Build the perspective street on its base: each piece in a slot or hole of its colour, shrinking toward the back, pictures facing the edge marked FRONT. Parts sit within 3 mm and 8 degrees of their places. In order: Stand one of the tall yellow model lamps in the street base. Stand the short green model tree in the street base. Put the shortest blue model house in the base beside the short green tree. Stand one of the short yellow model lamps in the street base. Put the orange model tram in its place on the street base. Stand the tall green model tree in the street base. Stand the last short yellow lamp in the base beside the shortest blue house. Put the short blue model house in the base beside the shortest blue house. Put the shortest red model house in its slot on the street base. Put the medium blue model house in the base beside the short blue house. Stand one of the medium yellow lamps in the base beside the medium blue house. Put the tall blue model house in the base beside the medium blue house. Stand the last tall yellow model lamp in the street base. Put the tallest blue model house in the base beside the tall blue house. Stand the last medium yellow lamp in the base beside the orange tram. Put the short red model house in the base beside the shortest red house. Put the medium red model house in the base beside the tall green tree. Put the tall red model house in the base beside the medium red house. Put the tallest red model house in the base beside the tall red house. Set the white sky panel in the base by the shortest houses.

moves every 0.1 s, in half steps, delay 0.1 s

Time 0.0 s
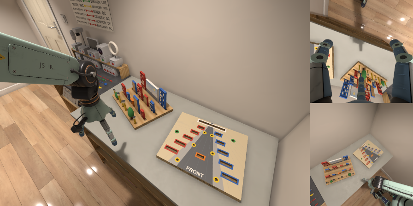C542 R447615336500600500432500573142t500418647i571541647m429541647e434508262

hold
R501492501
R501476501e500478500
R501464501501500499500e499458504
R503464503e499450507
R501486501499500501500e500468508
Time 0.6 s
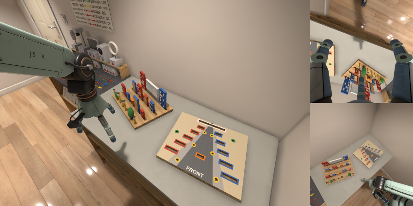C542 R447609336501600501432500573142t500418647i571541647m429541647e434504261

R497500497
hold
hold
R500496500
hold
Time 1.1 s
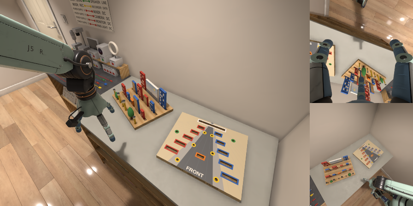C542 R447608335500600501432500573142t500418647i571541647m429541647e434500263

B502501501
B511503506
B525507513
B539512519
B549516524
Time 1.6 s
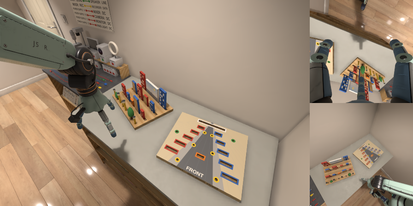C542 R447608339500600501430499572142t500418647i571541647m429541647e436500267

B554517528
B555517529
B552517527
B545515523
B534511517
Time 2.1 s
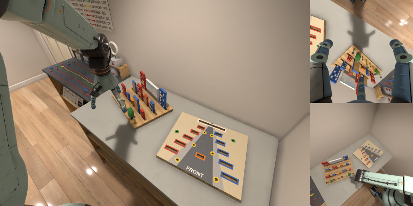C542 R450608369500600501423500564142t500418647i571541647m429541647e445500295

B520506511
hold
hold
hold
hold
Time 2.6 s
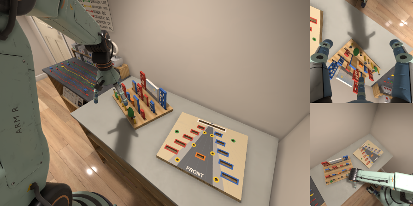C542 R449608378500600501421500561142t500418647i571541647m429541647e448500305

hold
hold
hold
R496496514t500502500i498499500m502499500
R491494533500502500500t500512500i490494500m510494500
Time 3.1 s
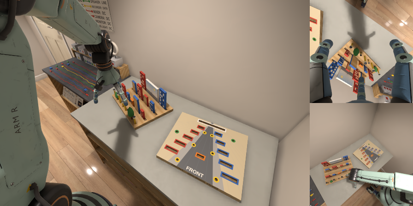C542 R449608379500600501421500561142t500418647i571541647m429541647e448500304

R484506562i490494500m510494500
R478520587500502500500t500510499i491495499m509495499
R476532600500504500500t500507499i491495499m509495499
R476536600500504500500t500505500i490495500m510495500
R474538598500504500500t500505500i489494500m511494500
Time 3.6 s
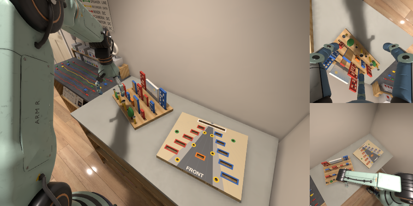C542 R444612399500600500423500564113t500434646i555532646m445532646e446509319

R474542598503504500500t500506500i489494500m511494500
R476546597503504500500t500508500i490494500m510494500
R476550594t500509500i490494500m510494500
R477558589503502500500t500509500i490494500m510494500
R479564579503504500500t500509500i490494500m510494500
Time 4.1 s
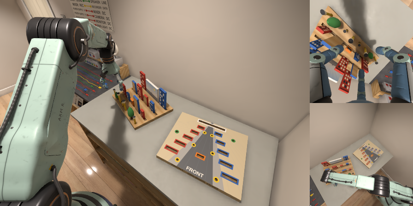C542 R438625425500600499425501566082t500445646i540523647m460523647e442533341

R486558553t500508500i490494500m510494500
R495544525t500512500i490494500m510494500
R499524508t500512500i490494500m510494500
R500510503t500512500i496497500m504497500
Rt500512500i496497500m504497500
